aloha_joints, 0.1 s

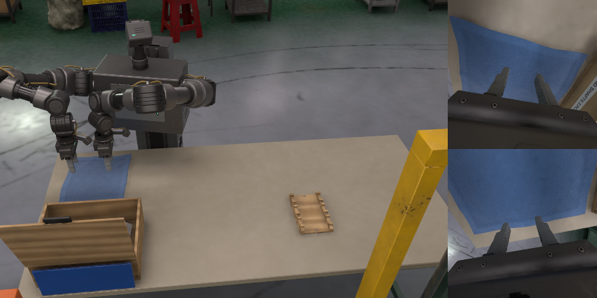R joints 120 33 -111 144 -68 12 95, 358 -220 121, 0 0 -100, 97 23 0, 49. L joints 117 -15 -99 112 -65 18 142, 327 -83 121, 1 0 -100, 97 23 1, 50. Torso joints 642. Base. Camera 1569 520 1259, -77 -9 -63, -12 99 1
[2.044, -0.259, -1.729, 1.954, -1.139, 0.314, 2.481, 0.45, 2.101, 0.581, -1.941, 2.507, -1.182, 0.206, 1.657, 0.44, 0.642, 0.000, 0.000, 0.000]

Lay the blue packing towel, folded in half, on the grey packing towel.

[1.990, -0.284, -1.778, 1.935, -1.124, 0.265, 2.462, 0.45, 2.033, 0.570, -1.983, 2.506, -1.175, 0.109, 1.649, 0.44, 0.642, 0.000, 0.000, 0.000]
